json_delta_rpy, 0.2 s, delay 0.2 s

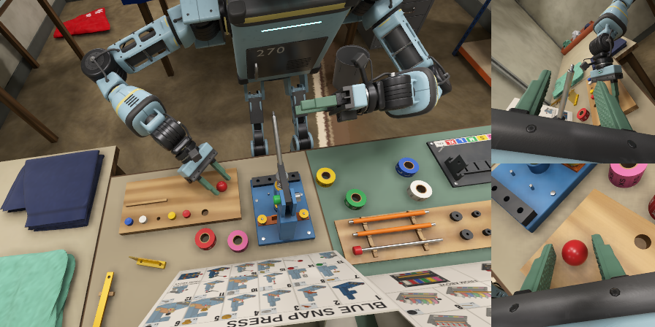R 498 -269 49, 46 54 -71, 77 -64 1, 47. L 462 -34 286, 0 -100 0, -58 0 -82, 56. Base. Camera 874 -173 734, -54 -2 -84, 11 99 -9

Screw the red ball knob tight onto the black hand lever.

{"right": {"position": {"x": 0.1, "y": 0.2, "z": -1.0}}}
